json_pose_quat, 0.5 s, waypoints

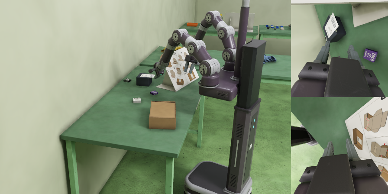R 415 -225 160, 7 38 -92, 98 -19 0, 40. L 618 -58 148, 63 -45 -63, -55 30 -77, 55. Base. Camera -710 2033 965, 52 -77 -38, -83 -56 0
{"right": {"position": [0.415, -0.225, 0.160], "rotation": [0.127, -0.756, -0.624, -0.152], "gripper": 0.040}, "left": {"position": [0.618, -0.058, 0.148], "rotation": [0.183, -0.444, 0.786, -0.389], "gripper": 0.055}, "base": [0.000, 0.000, 0.000]}

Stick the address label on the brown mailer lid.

{"left": {"position": [0.692, -0.109, 0.144], "rotation": [0.223, -0.313, 0.761, -0.522]}, "base": [0.000, 0.000, -0.001]}
